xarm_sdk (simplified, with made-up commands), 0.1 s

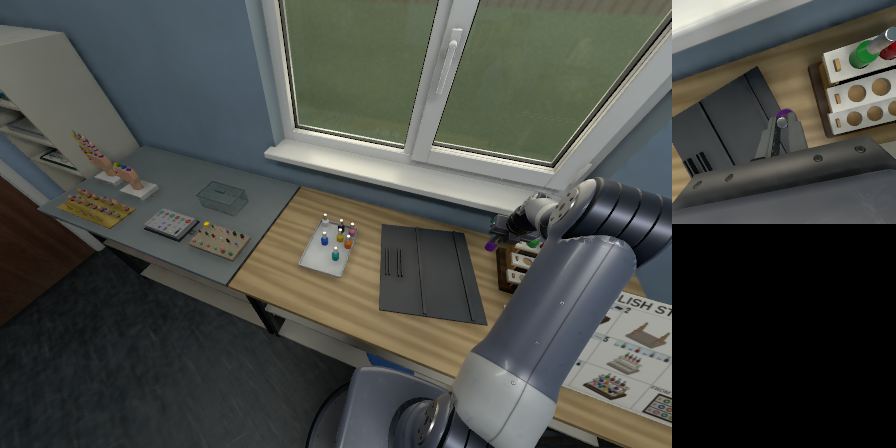R 667 -170 165, 34 -1 -94, -3 -100 0, 14. Base. Camera 16 178 810, 63 22 -75, 32 -95 0
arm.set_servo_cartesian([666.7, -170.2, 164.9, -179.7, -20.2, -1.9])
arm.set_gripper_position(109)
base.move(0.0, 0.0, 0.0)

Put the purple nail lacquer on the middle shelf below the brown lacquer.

arm.set_servo_cartesian([667.4, -230.6, 162.9, -180.0, -20.2, -1.9])
arm.set_gripper_position(67)
